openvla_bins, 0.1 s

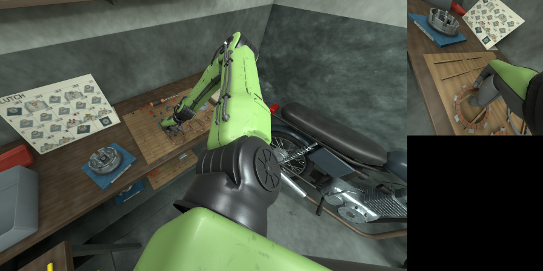R -179 -7 752, -2 62 79, -95 -27 19, 15, tips 15 25 124, 16 66 125, 6 43 74, -10 40 66. Base. Head -66 52. Camera 651, 0 -61 -79

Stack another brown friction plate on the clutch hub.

128 129 125 130 135 141 37 128 126 129 128 131 128 128 128 130 128 128 129 128 128 128 128 128
